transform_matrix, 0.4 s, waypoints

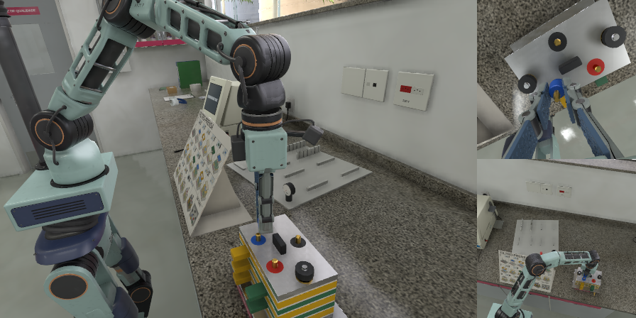R 424 -411 193, 0 1 -100, -23 -97 -1, 21. Base. Camera 268 -787 498, 27 87 -41, 95 -32 -7
matrix: 0.972 -0.235 -0.002 0.424 -0.235 -0.972 0.010 -0.411 -0.005 -0.010 -1.000 0.193; gripper: 0.021
base: 0.000 0.000 0.000

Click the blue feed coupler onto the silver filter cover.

matrix: 0.972 -0.234 -0.011 0.413 -0.234 -0.972 0.011 -0.409 -0.013 -0.008 -1.000 0.178; gripper: 0.010
